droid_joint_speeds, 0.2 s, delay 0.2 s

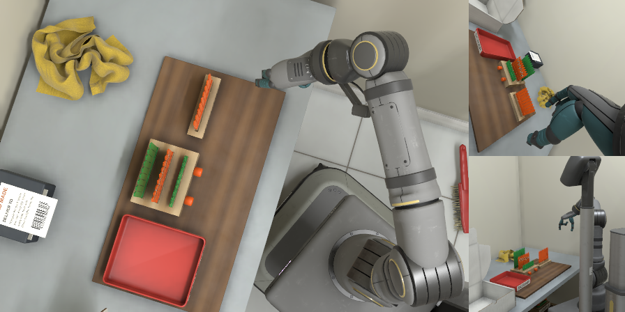R joints -9 -2 -44 88 40 81 -87, 422 -123 247, 17 -4 -98, 68 73 9, 38, tips 13 5 105, 13 74 106, 5 37 62. Torso joints 368. Camera 334 93 1268, 6 -7 -100, -76 -65 0

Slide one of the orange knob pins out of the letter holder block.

[-0.13, 0.01, 0.13, -0.04, 0.04, 0.24, -0.40, 0.64, -0.001, 0.023, 0.001, -0.001, -0.029, 0.001, 0.000, 0.000, 0.000, 0.000]
